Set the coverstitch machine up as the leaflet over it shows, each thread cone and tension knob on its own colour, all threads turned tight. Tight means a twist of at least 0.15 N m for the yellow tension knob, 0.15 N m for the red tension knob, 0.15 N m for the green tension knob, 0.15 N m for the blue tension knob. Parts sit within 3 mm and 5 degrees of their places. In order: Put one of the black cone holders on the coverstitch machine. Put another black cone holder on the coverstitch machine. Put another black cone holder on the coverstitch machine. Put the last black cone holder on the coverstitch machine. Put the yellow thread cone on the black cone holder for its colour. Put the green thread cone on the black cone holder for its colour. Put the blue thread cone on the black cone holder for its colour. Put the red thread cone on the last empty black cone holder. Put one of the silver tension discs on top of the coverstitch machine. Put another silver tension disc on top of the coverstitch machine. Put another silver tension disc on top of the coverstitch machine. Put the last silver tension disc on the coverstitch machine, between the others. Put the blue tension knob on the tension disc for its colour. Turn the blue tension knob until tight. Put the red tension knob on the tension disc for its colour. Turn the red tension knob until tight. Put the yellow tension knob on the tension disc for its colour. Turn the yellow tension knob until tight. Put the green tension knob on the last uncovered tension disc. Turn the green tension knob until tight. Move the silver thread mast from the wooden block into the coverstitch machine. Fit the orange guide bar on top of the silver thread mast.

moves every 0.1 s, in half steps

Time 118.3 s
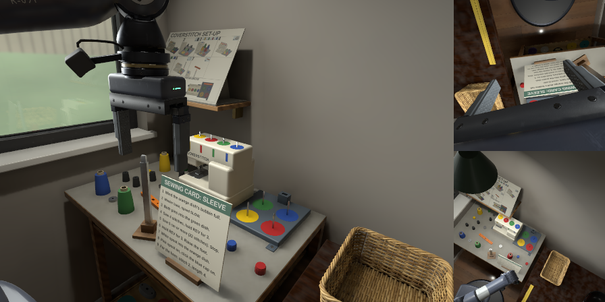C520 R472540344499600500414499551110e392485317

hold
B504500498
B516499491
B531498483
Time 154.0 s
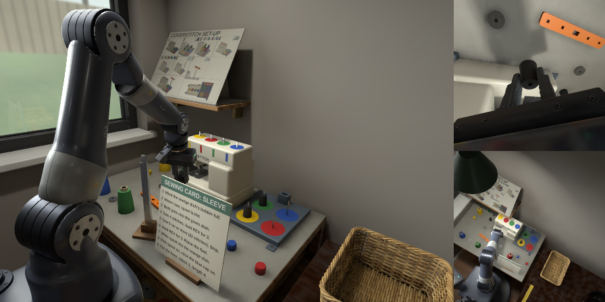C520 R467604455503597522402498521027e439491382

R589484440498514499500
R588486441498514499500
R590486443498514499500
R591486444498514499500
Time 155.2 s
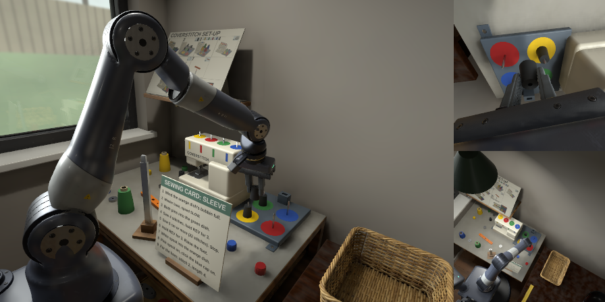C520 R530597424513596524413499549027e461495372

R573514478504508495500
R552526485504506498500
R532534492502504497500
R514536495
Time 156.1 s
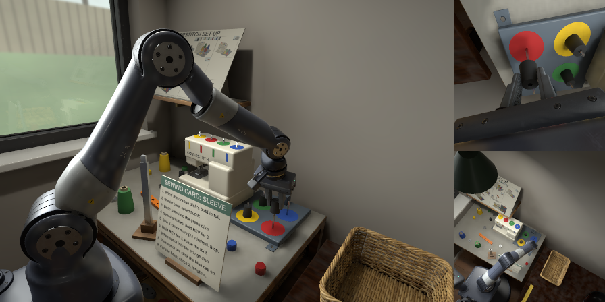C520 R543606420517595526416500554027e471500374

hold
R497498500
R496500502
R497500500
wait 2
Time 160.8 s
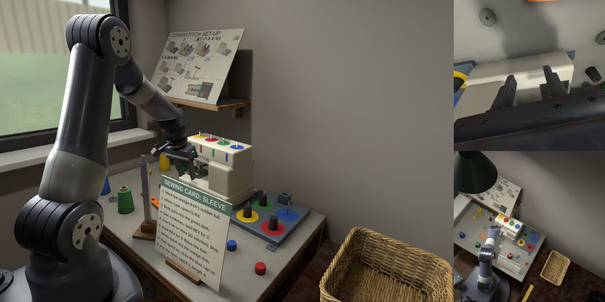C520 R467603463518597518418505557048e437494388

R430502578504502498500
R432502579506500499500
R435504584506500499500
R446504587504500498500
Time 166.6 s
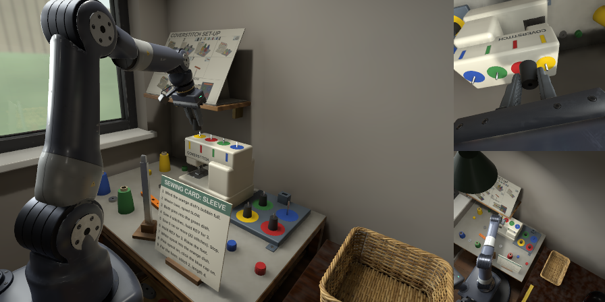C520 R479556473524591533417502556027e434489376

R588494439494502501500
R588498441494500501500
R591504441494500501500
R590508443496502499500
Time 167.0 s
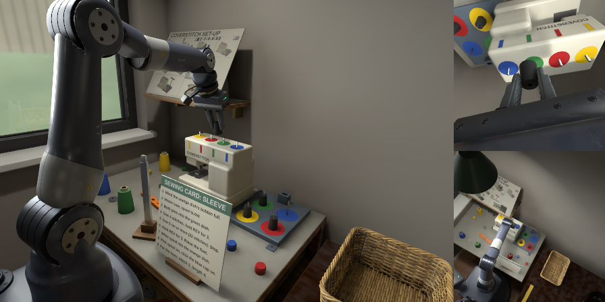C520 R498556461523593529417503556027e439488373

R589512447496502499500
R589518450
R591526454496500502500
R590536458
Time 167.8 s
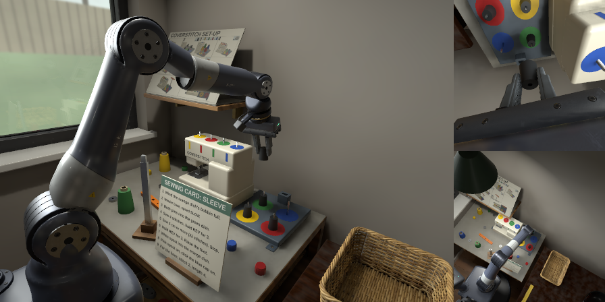C520 R537574445519595526417502555027e459495378

R573566481499498502500
R572570482499498502500
R571574484500500503500
R561578486500500503500
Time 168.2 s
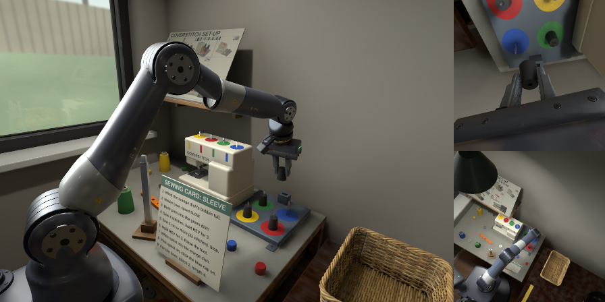C520 R552590441517595526416500555027e473504382

R549576489
R535568491500498500500
R519558495
R508538499501500498500
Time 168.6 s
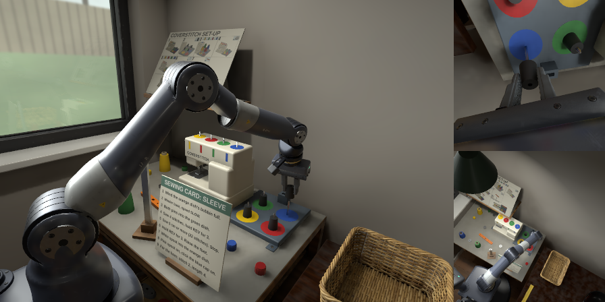C520 R559605440516595526416500554027e482513385

R501516498
hold
hold
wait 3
R497498500
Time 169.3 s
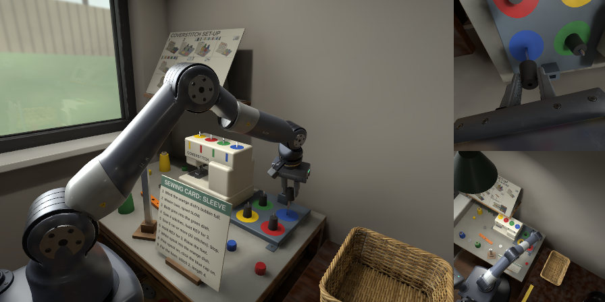C520 R559606440517595526416500554027e483514385

hold
hold
hold
R498504499
R498508499
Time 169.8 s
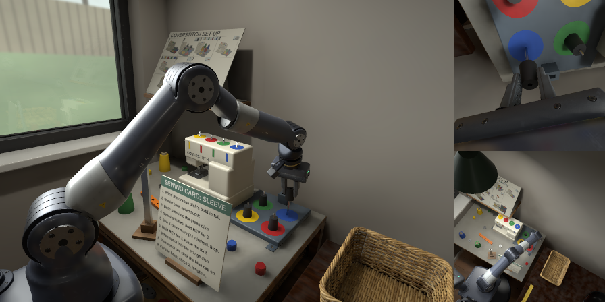C520 R559606440517595526416500554027e483514385

R498512499
R498516499
R498524499
R498530499
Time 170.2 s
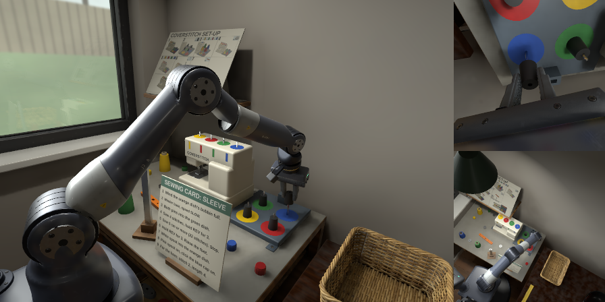C520 R559610440517595526416500554027e484515386

R498538499
R500542497
R498536499
R498528499
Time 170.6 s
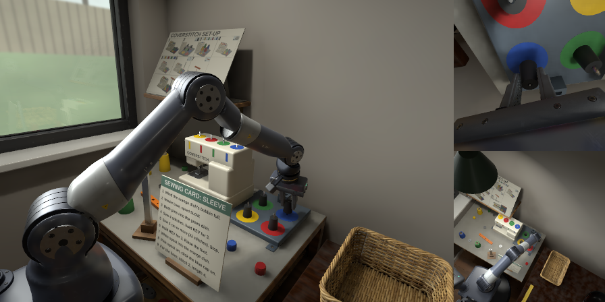C520 R559619440517595526416500554027e486518387

R498518499
R500508500
R500502500
R498500499
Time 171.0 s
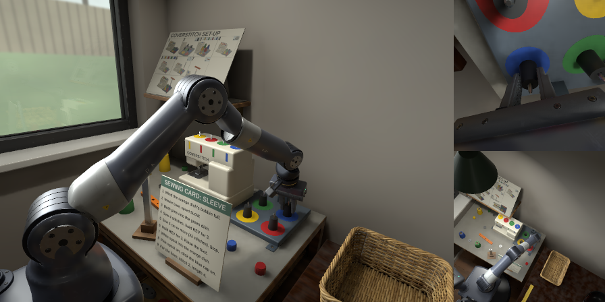C520 R559622440517595526416500554027e487520388

hold
hold
R498498499502500501540
R498498499502500501540
R498498499500500500540
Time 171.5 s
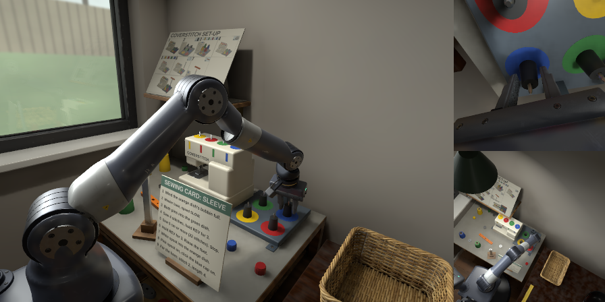C520 R559622440516595526416499554041e487520388

hold
hold
hold
hold
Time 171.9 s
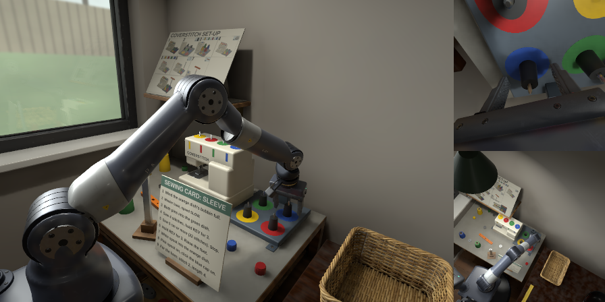C520 R559622440516595526416500554072e487520388

hold
R500484497
R496458495
R486430495501500498500
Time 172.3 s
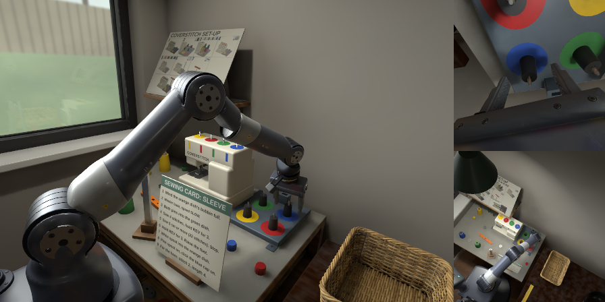C520 R558616439517595526416500554072e486518387

R472410496
R462402501503498500500
R454404505504498498500
R448406508506498499500
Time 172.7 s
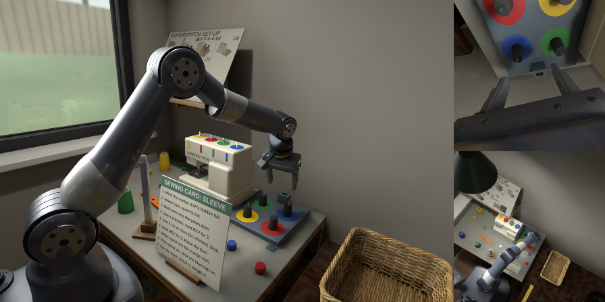C520 R550595440518594529415500553072e475506382

R444408510506498499500
R441412510504496498500
R436414514505496496500
R433420519507498498500
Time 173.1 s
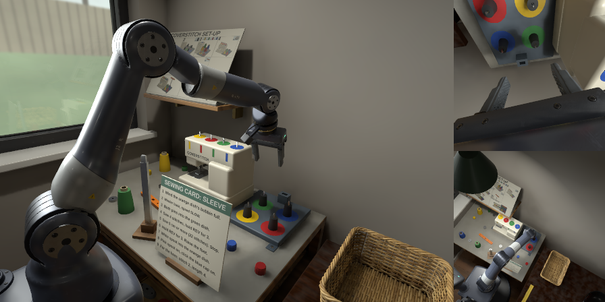C520 R539578443519593532414499551072e462496377

R426424521505496496500
R421436527505494496500
R416448534505494496500
R412462539504494495500
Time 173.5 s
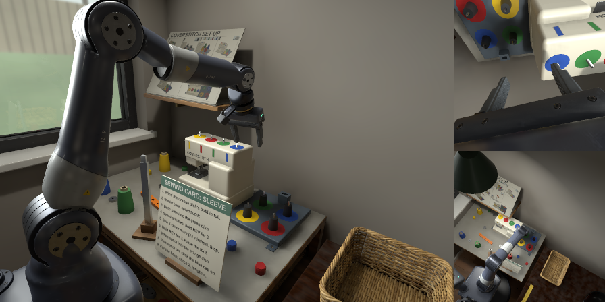C520 R521564449520591537412500548072e449490372

R407470545504494495500
R409480549504492495500
R410488552502492494500
R410494552502492494500
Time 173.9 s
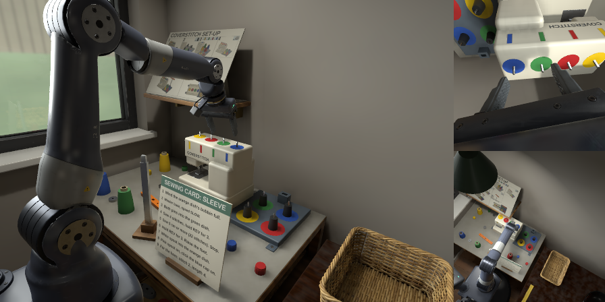C520 R499560461523589540410504543072e439488370

R410496555504492495500
R413500557504492495500
R415506558502492497500
R415510561502492497500
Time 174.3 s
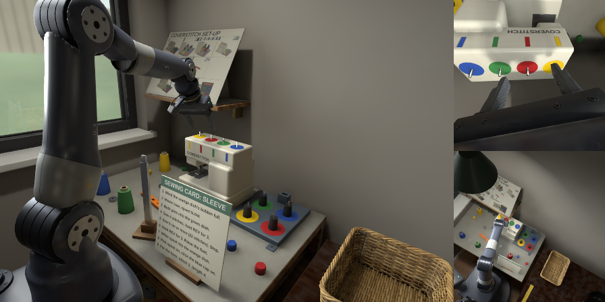C520 R480560474524587543408506538072e435488372

R417512562501492496500
R418516563501492496500
R420520565501492498500
R424524565503494500500
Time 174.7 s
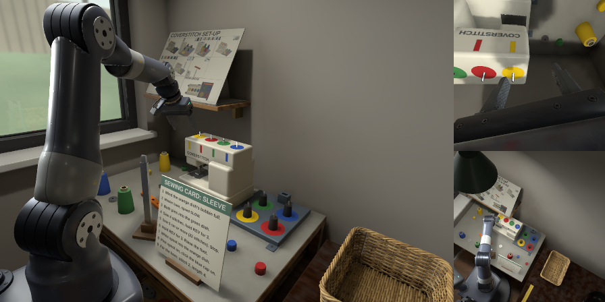C520 R464564487524587544406509533072e432490381

R428530568503494500500
R431538570502496501500
R436542570499498504500
R444546570499498504500
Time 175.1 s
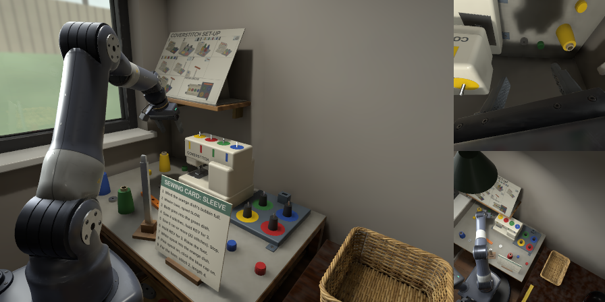C520 R447573504521587544405508531072e429496395

R447550573499498504500
R451552573498498506500
R453554575500500507500
R458558574500500507500
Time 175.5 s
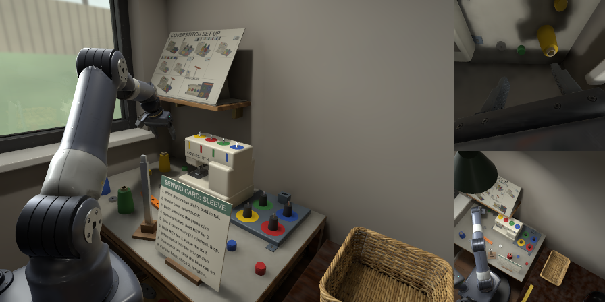C520 R437584519518588543405505530072e426508411

R460562572500500507500
R467562566501500506500
R476560555501500506500
R486556537
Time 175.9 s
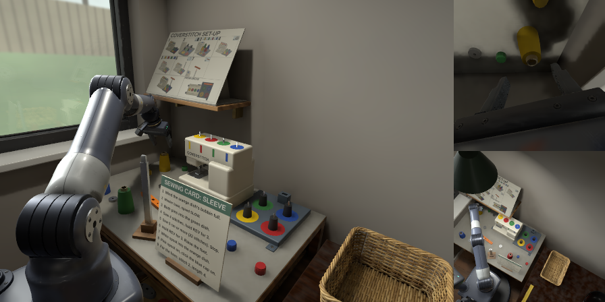C520 R429600534514590542405500530072e424524426

R494552521499500502500
R500534507
R502514501
hold
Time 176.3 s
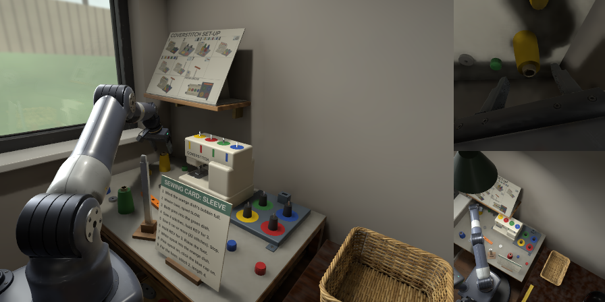C520 R429607536514590541405500530072e423530430

hold
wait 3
R501496496
hold
hold
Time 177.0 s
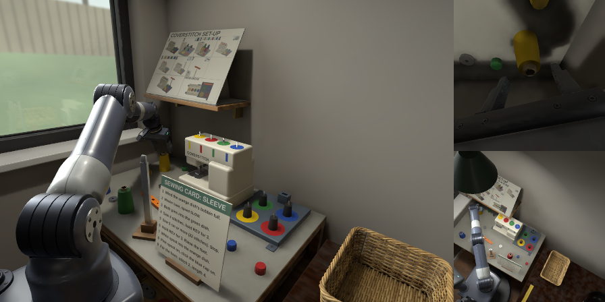C520 R429606536514590542405500530072e424530430

hold
R502516501
R502534504
R501542506
R501540506
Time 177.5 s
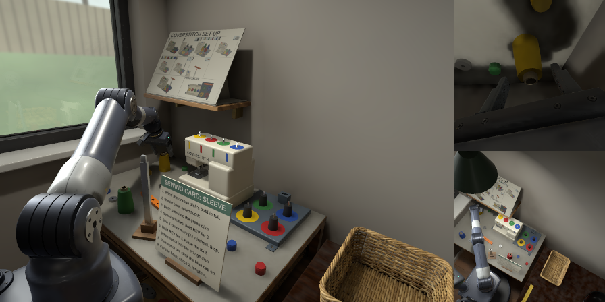C520 R429613537514590541405500531072e424534432

R502540504
R502540504
R500526503
R500514500
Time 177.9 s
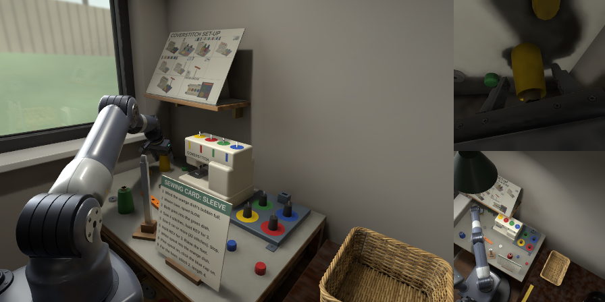C520 R429621539514590541405500531072e424539434

hold
R501500498
hold
hold
R500496497500500500472
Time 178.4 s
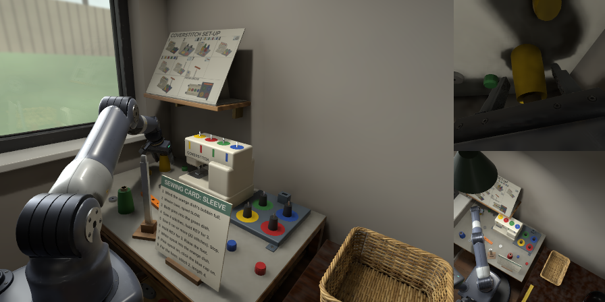C520 R430622539514590542405500531072e424539434

hold
hold
hold
hold
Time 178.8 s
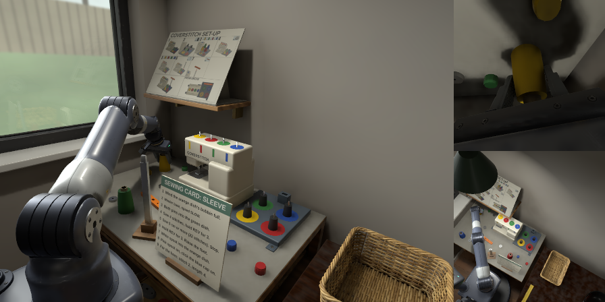C520 R429622539514590541405500531049e424539434

hold
R500494497
R500476490502500501495
R502454481
R506442462497500500500
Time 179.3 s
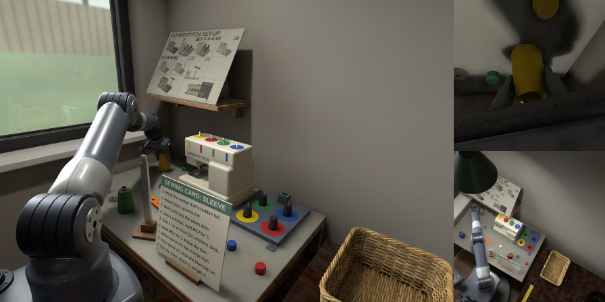C520 R430617537513590542405500531049e424535432

R511446440494498501500
R517452422494498501500
R522458409494500501500
R526466401494500501500
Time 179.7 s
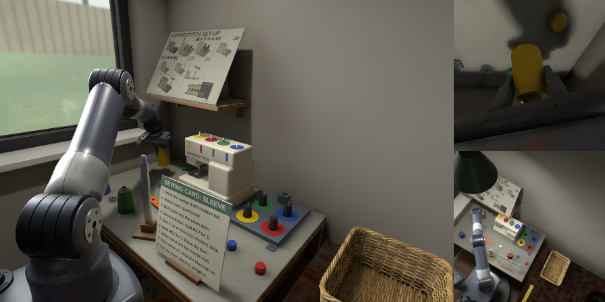C520 R432608524513591539404500530049e426517421

R528472401494500501500
R531474400494500501500
R534476400494500501500
R537478400494498501500
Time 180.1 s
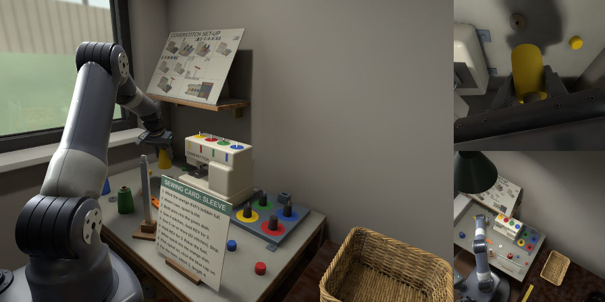C520 R440601500512593536404501529049e429503406

R543480405496498499500
R549480407494498501500
R554482410
R561486414494498501500
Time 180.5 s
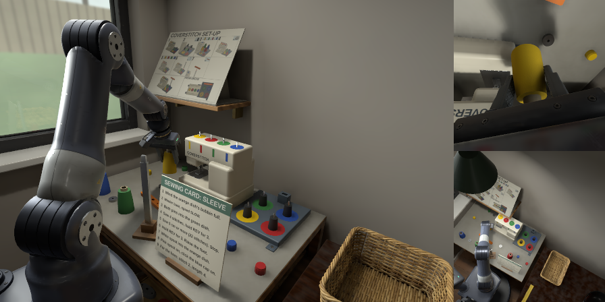C520 R450597480511594533404501528049e432494391

R566488417494498501500
R568488421496498502500
R569488420497498500500
R571490421496496499500
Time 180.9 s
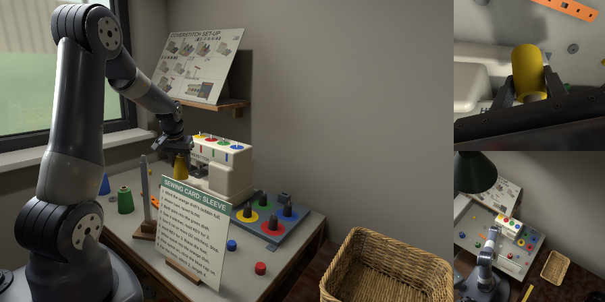C520 R465594463509595531403501526049e436490379

R571490424
R573490425497498500500
R575490426497496500500
R576492427
